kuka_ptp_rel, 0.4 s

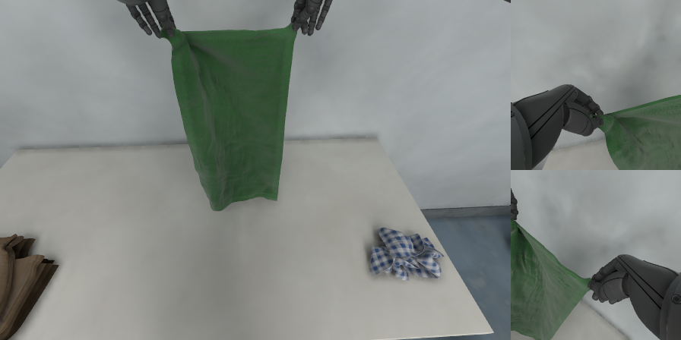R joints 121 35 -97 84 95 -60 45, 609 -84 1352, 8 27 -96, 97 21 14, 0, tips 19 45 101, 18 53 108, 4 33 99, -11 38 102, -23 40 92. L joints 139 36 -120 99 76 -64 90, 604 154 1351, 33 -13 -93, -90 -35 -27, 0, tips 12 -37 103, 18 -50 106, 4 -49 107, -10 -41 102, -23 -43 92. Torso joints 833. Base. Head 0 49. Camera 132 -2 1500, 66 0 -75, 0 -100 0

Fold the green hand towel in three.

R: PTP_REL {A1 0.06, A2 0.16, A3 0.01, A4 0.20, A5 -0.01, A6 -0.01, A7 0.06}
L: PTP_REL {A1 0.09, A2 -0.03, A3 0.03, A4 0.12, A5 0.00, A6 -0.09, A7 0.10}
L: GRIP(0.1)
SET_base({forward 32.0, left 105.9, turn_left 0.68})
